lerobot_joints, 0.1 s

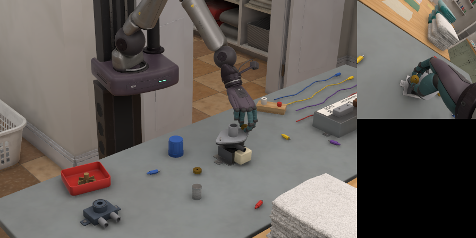R joints -31 35 -12 100 -25 13 45, 590 184 98, -1 1 -100, 100 2 -1, 19, tips 14 30 124, 25 63 125, 6 64 125, -10 42 57, -22 41 51. Torso joints 729. Base. Camera 2046 -820 1014, -79 41 -45, 46 89 0
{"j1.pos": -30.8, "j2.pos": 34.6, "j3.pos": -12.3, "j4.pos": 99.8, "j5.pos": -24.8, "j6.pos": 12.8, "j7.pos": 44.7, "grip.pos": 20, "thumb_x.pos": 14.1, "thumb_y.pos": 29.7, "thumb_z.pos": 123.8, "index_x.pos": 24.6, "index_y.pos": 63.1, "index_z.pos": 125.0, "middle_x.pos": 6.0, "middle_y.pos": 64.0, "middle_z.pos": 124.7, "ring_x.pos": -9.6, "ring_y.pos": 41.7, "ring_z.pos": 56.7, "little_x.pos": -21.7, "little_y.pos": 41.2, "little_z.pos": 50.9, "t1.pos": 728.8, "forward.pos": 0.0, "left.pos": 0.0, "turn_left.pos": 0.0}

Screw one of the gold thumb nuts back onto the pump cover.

{"j1.pos": -47.7, "j2.pos": 39.6, "j3.pos": -29.3, "j4.pos": 95.9, "j5.pos": -21.5, "j6.pos": 23.8, "j7.pos": 66.1, "grip.pos": 4, "thumb_x.pos": 18.6, "thumb_y.pos": 56.7, "thumb_z.pos": 113.4, "index_x.pos": 22.1, "index_y.pos": 51.2, "index_z.pos": 121.0, "middle_x.pos": 5.4, "middle_y.pos": 51.7, "middle_z.pos": 119.8, "ring_x.pos": -10.6, "ring_y.pos": 42.5, "ring_z.pos": 55.9, "little_x.pos": -21.4, "little_y.pos": 41.3, "little_z.pos": 50.7, "t1.pos": 728.6, "forward.pos": -0.1, "left.pos": -0.1, "turn_left.pos": 0.0}
